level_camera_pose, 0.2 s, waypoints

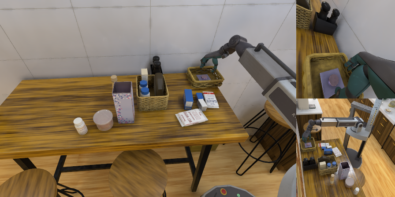R 389 547 860, 0 100 -1, -71 1 71, 64, tips 15 9 122, 21 90 123, 4 86 123, -12 86 120, -28 87 105. Camera 1626, 0 69 72, 100 0 0
R597637465500600499429501571064t500500500i500500500m500500500r500500500l500500500

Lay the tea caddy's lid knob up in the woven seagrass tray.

R597627465500600499429501571075t499494500i500504499m500505500r500507499l500505498
